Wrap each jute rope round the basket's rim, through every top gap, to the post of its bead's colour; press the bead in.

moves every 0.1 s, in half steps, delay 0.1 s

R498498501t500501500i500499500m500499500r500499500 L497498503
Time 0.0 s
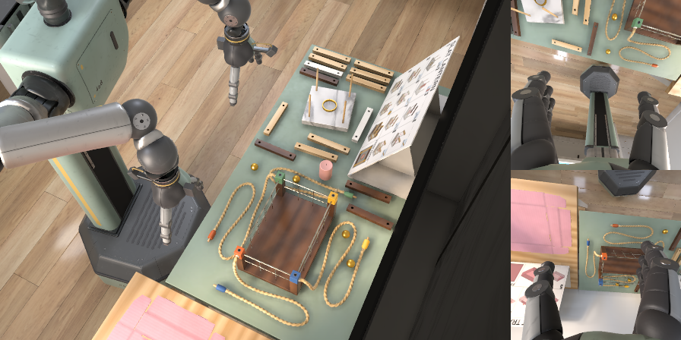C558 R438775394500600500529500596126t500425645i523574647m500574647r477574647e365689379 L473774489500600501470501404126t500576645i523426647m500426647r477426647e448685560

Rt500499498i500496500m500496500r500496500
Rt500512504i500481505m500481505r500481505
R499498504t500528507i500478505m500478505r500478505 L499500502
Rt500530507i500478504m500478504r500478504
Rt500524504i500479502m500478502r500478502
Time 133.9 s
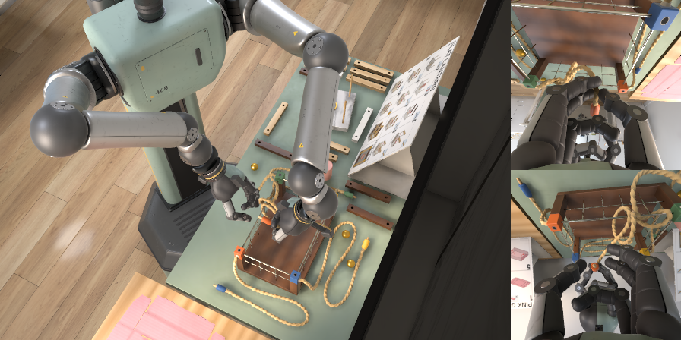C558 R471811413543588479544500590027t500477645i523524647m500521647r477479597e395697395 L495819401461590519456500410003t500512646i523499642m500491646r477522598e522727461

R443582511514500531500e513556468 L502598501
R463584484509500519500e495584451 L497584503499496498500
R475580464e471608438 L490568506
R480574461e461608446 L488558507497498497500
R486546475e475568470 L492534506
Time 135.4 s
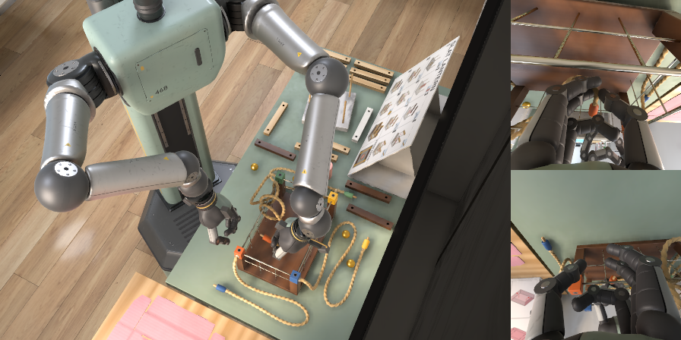C558 R460835408529595486543500590027t500477645i523524647m500521647r477479597e391722382 L494843401463591516458499409003t500512646i523499642m500491646r477522598e523741459

R508496517499502498500 L484496514499494496500
R518494532497504495500 L466492526500490492500
R524492540497506495500 L459488530
R525492538497506495500 L457488528502498501500
R525496521 L458488524503500505500
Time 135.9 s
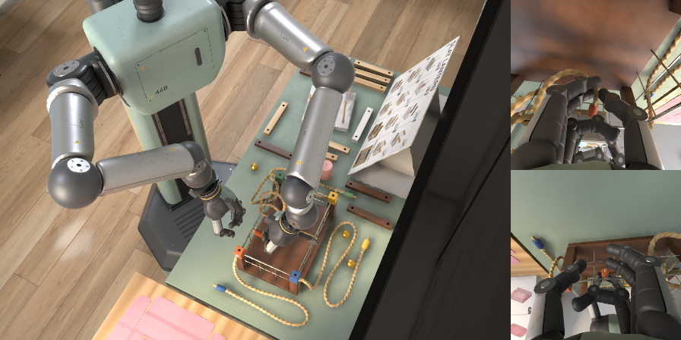C558 R464834414532593483547500589027t500477645i523524647m500521647r477479597e397722383 L487841406466593514462500408003t500512646i523499642m500491646r477522598e527740462

R528502505499502498500 L461486520503500505500
R526508495 L475490514501500504500
R521512493 L488494507
R511508497
hold
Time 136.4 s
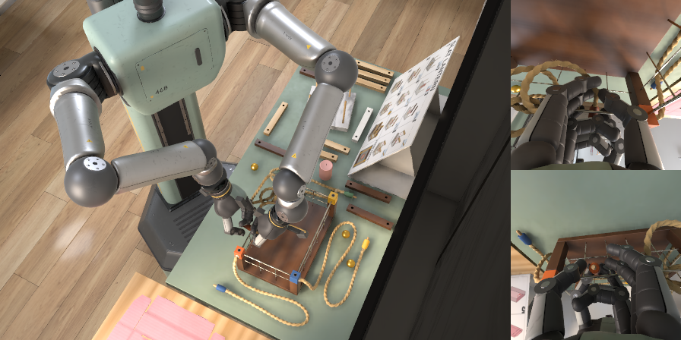C558 R471836414533593482548500588027t500477645i523524647m500521647r477479597e404724385 L480839409462591515462500407003t500512646i523499642m500491646r477522598e529740464

hold
hold
hold
hold
hold
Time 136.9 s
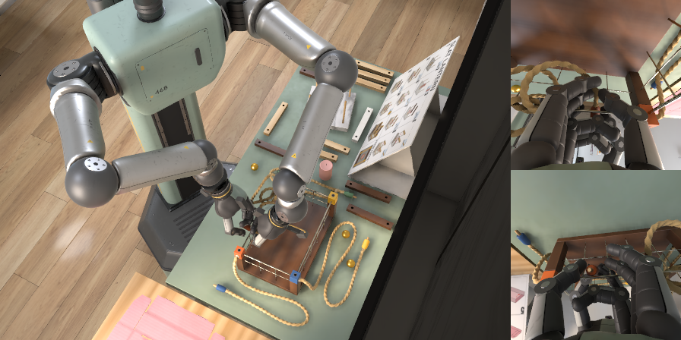C558 R471836414533593482548500588027t500477645i523524647m500521647r477479597e404725385 L480839409462591516462500407003t500512646i523499642m500491646r477522598e529740464

hold
hold
hold
hold
hold
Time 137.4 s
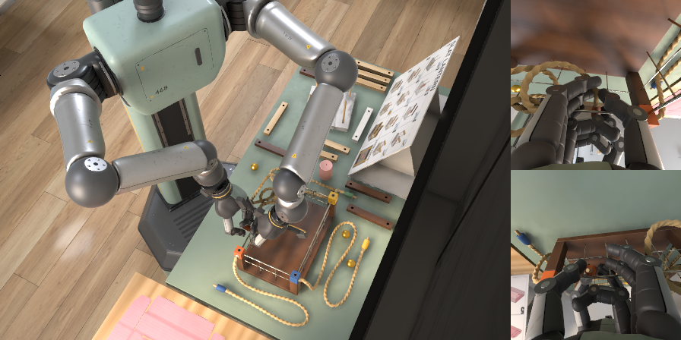C558 R471836414533593482548500588027t500477645i523524647m500521647r477479597e404725385 L480839409462591516462500407003t500512646i523499642m500491646r477522598e529740464

hold
hold
hold
hold
hold
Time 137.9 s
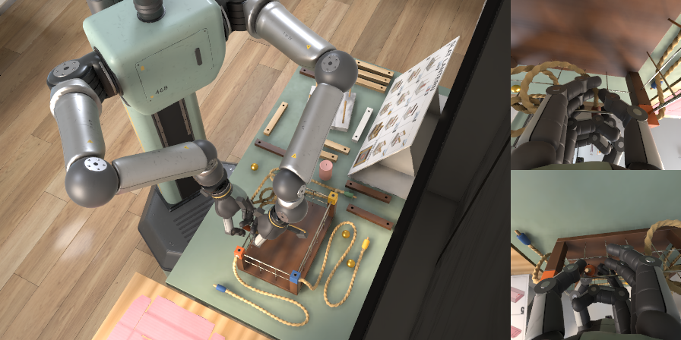C558 R471836414533593482548500588027t500477645i523524647m500521647r477479597e404725385 L480839409462591516462500407003t500512646i523499642m500491646r477522598e529740464

hold
hold
R502490494503492505500e493488502
R505484491506488510500
R504486493504490507500
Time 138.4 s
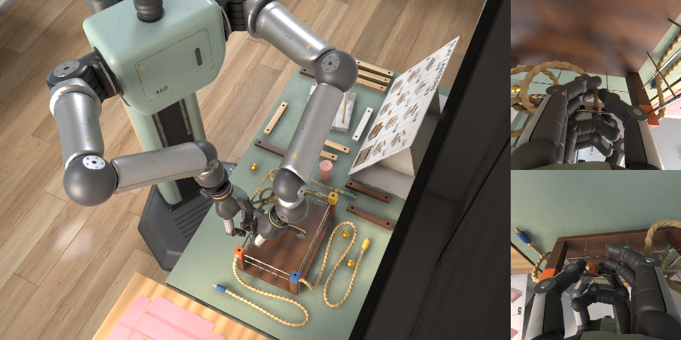C558 R471835413531594485545500589027t500477645i523524647m500521647r477479597e403724385 L480839409462591516462500408003t500512646i523499642m500491646r477522598e529741464

hold
R498498501
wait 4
R499500502
hold
hold
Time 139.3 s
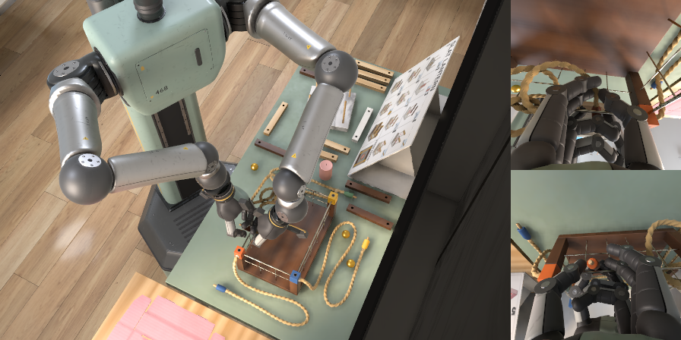C558 R471834412529595487542500591027t500477645i523524647m500521647r477479597e402722385 L480839409462591516462500407003t500512646i523499642m500491646r477522598e529741464

hold
Rt500507500m500493500
hold
Rm500493499
Rm500492498
Rm500492498
Rt500502500m500492498
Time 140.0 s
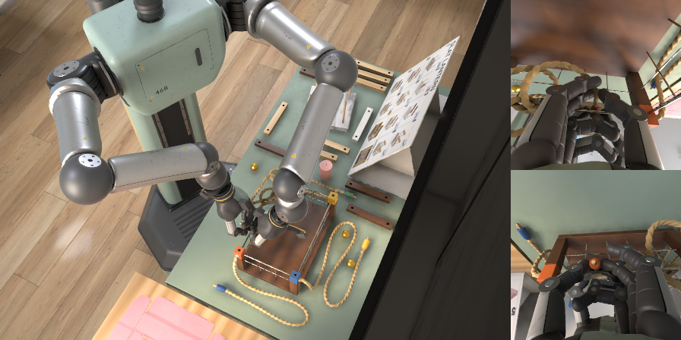C558 R471834412530595487542500591014t500483645i523524647m500514646r477479597e402722385 L480839409462591516462500407003t500512646i523499642m500491646r477522598e529741464

Rt500503500m500492498
Rt500505499m500492498
Rt500507498
Rt500509497
Rt500510496
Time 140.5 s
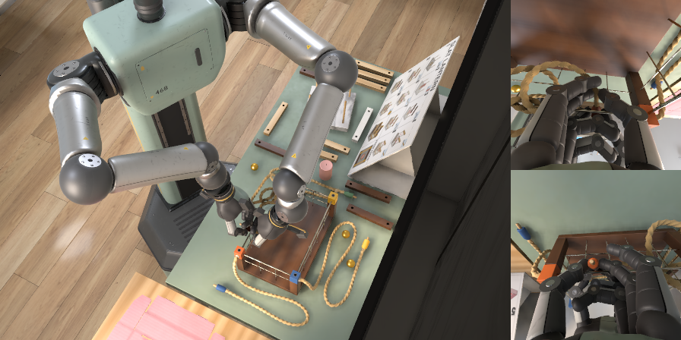C558 R471834413529595487542500591012t500482646i523524647m500512647r477479597e402722385 L480839409462591516462500407003t500512646i523499642m500491646r477522598e529741464

hold
Lt500504500i500488505m500493501
Li500484505
Li500484504
Li500490502
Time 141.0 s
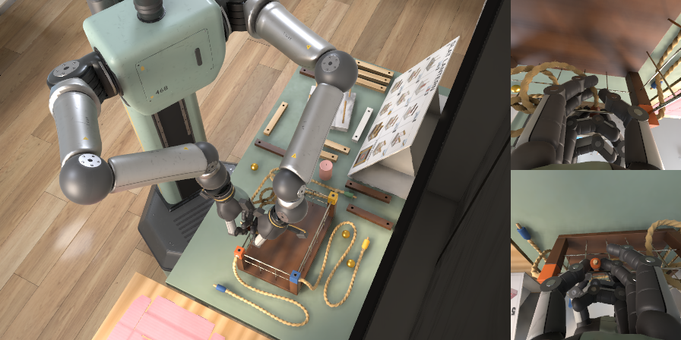C558 R471834412530595487542500591011t500485645i523524647m500513648r477479597e402722385 L480839409462591516462500408009t500514646i523491645m500487647r477522598e529741464

hold
Lt500501499
hold
Li500499500
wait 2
R476486512 L519474497
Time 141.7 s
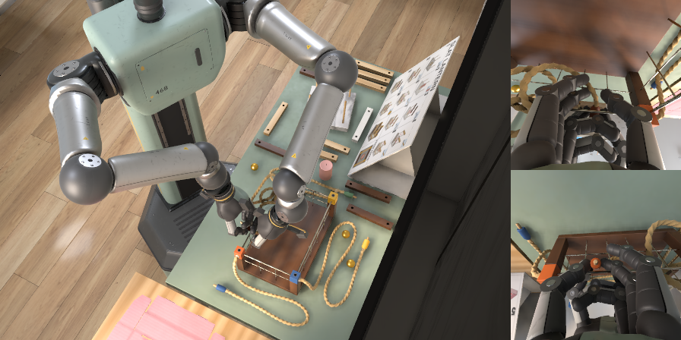C558 R471834412530595487542500591011t500485645i523524647m500514648r477479597e402722385 L480839409462591516462500408014t500516645i523481647m500484647r477522598e529741464

R457472521499500498500 L544448491501500502500
R455456521495502495500 L564428495502504507500
R463448515496500493500 L575422506504506509500
R471444509495492495500 L576420517502508509500
R477444502492480500500e458458509 L573426528500510508500
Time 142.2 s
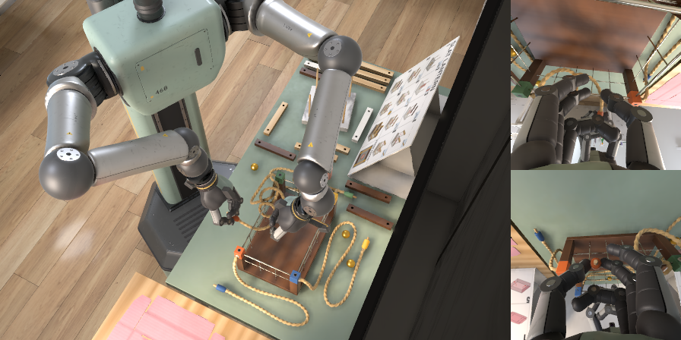C558 R462824416534593485541500591011t500485645i523524647m500514648r477479597e395716385 L495823408458589518459500409014t500516645i523481647m500484647r477522598e531732467

R484444491487462509500 L566434545496510507500
R491446481483444516500 L558442562493510504500
R498448470479428523500 L547452577489512503500
R502450463476416529500e488460522 L540458581487514501500
R504454455473410532500e501456525 L532468571489512501500
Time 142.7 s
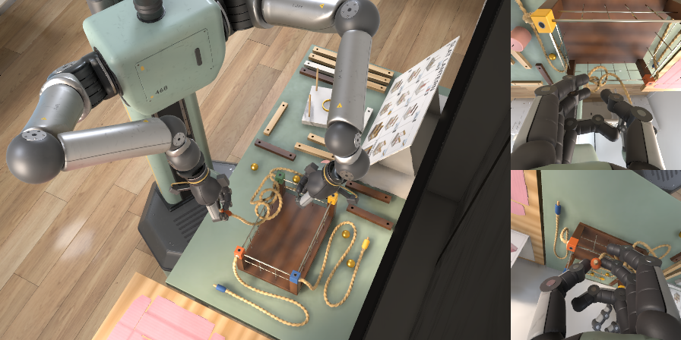C558 R459809409527595486483519597011t500485645i523524647m500514648r477479597e383703389 L512807425456588516449490414014t500516645i523481647m500484647r477522598e543718488

R504458449473408532500e512462526 L523476554492508500500
R504460441474406532500e515464527 L513484535496506501500
R502462434474410532500 L505490518498504499500
R497458437478424527500 L500496508
R490452445482442520500 L497498503500500500500
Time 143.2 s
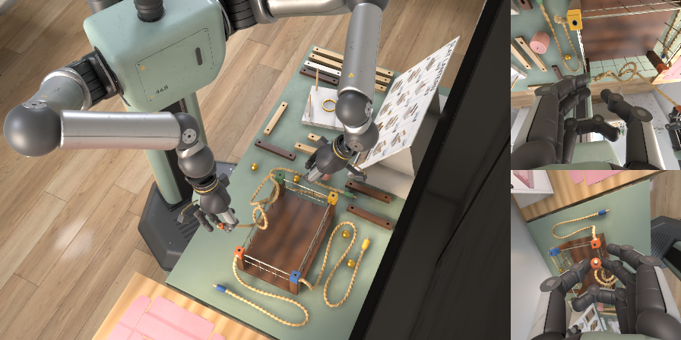C558 R460798393512597480414520547011t500485645i523524647m500514648r477479597e385693396 L516803434457589514445486417014t500516645i523481647m500484647r477522598e547715498

R481442455489466511500 L498498501
R476434466
R473428470e458476517
R475432470e464478519
R484460481e480488511
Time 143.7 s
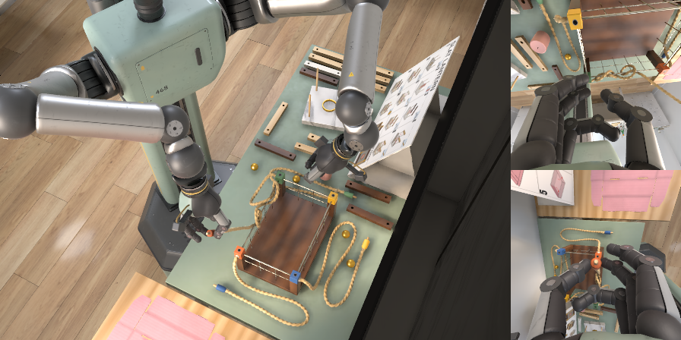C558 R455782384511597478407518533011t500485645i523524647m500514648r477479597e377687401 L516803434457589514445486417014t500516645i523481647m500484647r477522598e547715498

R493488496
hold
R499498502
hold
hold
L495498503
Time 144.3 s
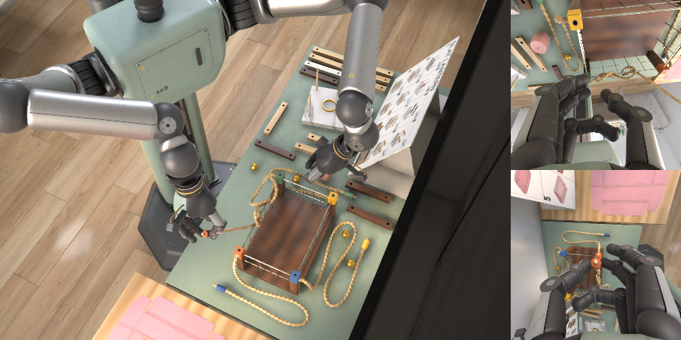C558 R454779382510597477407518533011t500485645i523524647m500514648r477479597e374686402 L516803434456589514445486417014t500516645i523481647m500484647r477522598e547715498

R498498501
hold
hold
R491482493e494508492
R487466488e484512489
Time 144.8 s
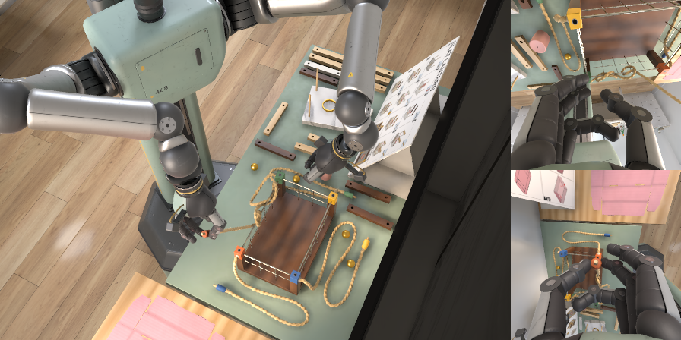C558 R453779382510597477407518533011t500485645i523524647m500514648r477479597e374686402 L516803434457589514445486417014t500516645i523481647m500484647r477522598e547716498

R483460485
R483464485
R490476491
hold
hold
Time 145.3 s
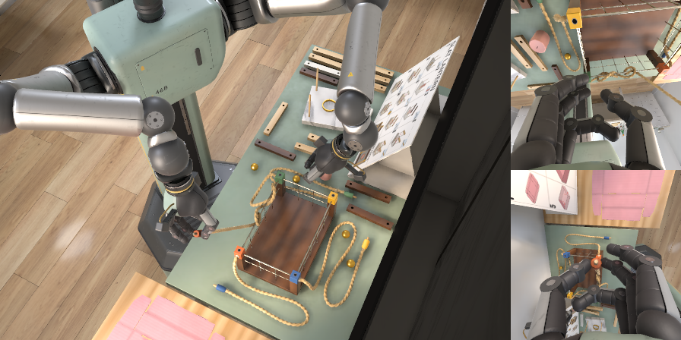C558 R450771378511597478407518533011t500485645i523524647m500514648r477479597e369686402 L516803434457589514445486417014t500516645i523481647m500484647r477522598e547716498

hold
hold
R548504501502490517500e591498502
R597510502501482534500 L498500501
R622518509502482538500 L506504500
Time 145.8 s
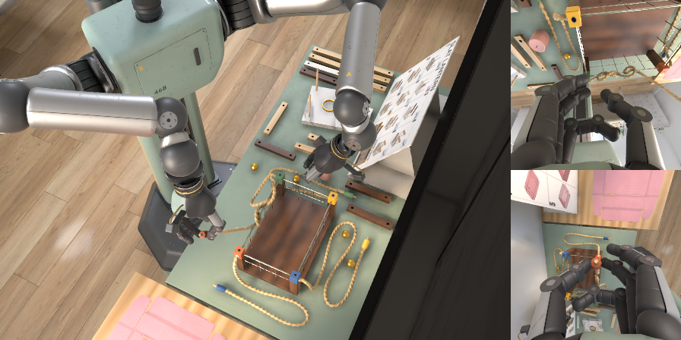C558 R456772378504598479405510529011t500485645i523524647m500514648r477479597e376686402 L515802434457589514445486417014t500516645i523481647m500484647r477522598e547716498

R623522511504486532500
R605524512507496521500e664540562
R579524515509512505500e611544541 L494496500
R552526516511528484500
R526532518516546465500
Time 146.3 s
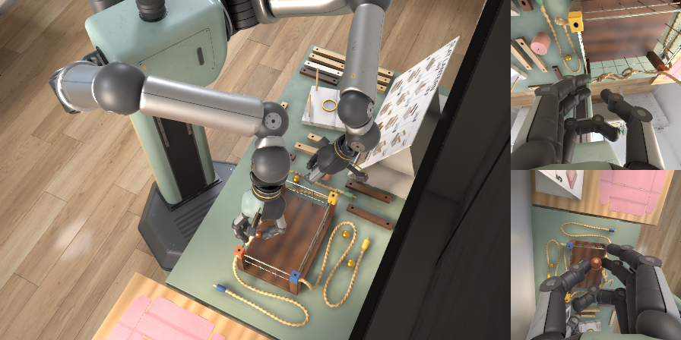C558 R485779381486598486404490527011t500485645i523524647m500514648r477479597e422692415 L517803434456589514445486417014t500516645i523481647m500484647r477522598e547716498

R510536517517558453500
R505538520519564447500 L496498499500502500500
R506536524519564445500
R507534527519564445500
R505534528519562447500e396572440 L496498499
